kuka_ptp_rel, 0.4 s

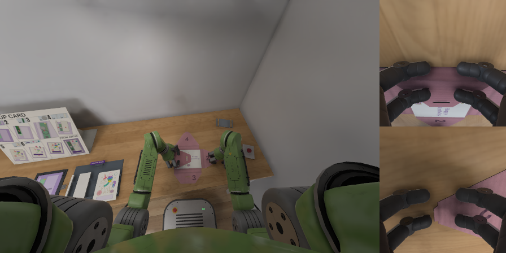R joints 0 -39 57 86 135 130 44, 367 -187 5, 0 4 -100, 0 100 4, 28, tips 18 -22 131, 18 23 131, -18 22 131, -18 -22 131. L joints -8 -29 46 87 156 125 -31, 386 65 6, 0 -34 -94, 100 0 0, 29, tips 19 23 131, 18 -22 131, -18 -22 130, -18 22 130. Torso joints 762. Base. Head -2 55. Camera 102 -3 748, 57 -2 -82, -4 -100 0

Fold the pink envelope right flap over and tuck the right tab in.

R: PTP_REL {A1 -1.21, A2 0.46, A3 -1.02, A4 -0.06, A5 0.72, A6 -1.13, A7 1.90}
R: GRIP(27.8)
L: PTP_REL {A1 -0.01, A2 -0.07, A3 0.17, A4 0.07, A5 -0.14, A6 0.23, A7 -0.07}
L: GRIP(32.9)
L: SET_thumb({thumb_x -0.1, thumb_y -1.1, thumb_z 0.0})
L: SET_middle({middle_x 0.0, middle_y 0.5, middle_z 0.9})
SET_torso({t1 -1.1})
